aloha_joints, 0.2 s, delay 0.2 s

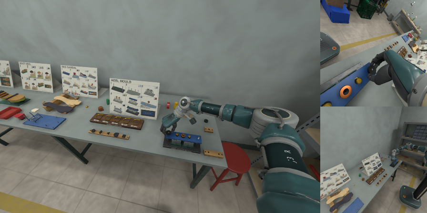R joints 83 41 -102 82 -56 59 103, 533 -91 104, 0 -1 -100, -23 97 -1, 25, tips 16 27 125, 24 67 126, 6 65 125, -10 42 56, -22 42 51. Torso joints 739. Base. Camera 140 -9 668, 75 -5 -66, -7 -100 0
[1.441, 0.716, -1.781, 1.428, -0.980, 1.029, 1.796, 0.26, 0.016, 0.027, 0.125, 0.024, 0.067, 0.126, 0.006, 0.065, 0.125, -0.010, 0.042, 0.056, -0.022, 0.042, 0.051, 0.739, 0.000, 0.000, 0.000]

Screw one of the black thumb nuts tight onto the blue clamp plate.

[1.430, 0.654, -1.761, 1.335, -0.954, 1.181, 1.608, 0.35, 0.017, 0.021, 0.125, 0.024, 0.073, 0.126, 0.006, 0.071, 0.126, -0.010, 0.042, 0.058, -0.022, 0.041, 0.052, 0.739, 0.000, 0.000, 0.000]
